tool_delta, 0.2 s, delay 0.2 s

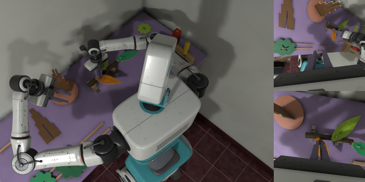R -195 1323 845, 0 100 0, 68 0 73, 8. L -306 1110 589, 46 86 23, 30 -39 87, 24. Base. Camera 1422, 1 87 49, 100 -2 0

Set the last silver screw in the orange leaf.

R500500503500500500492 L500500500500500500500
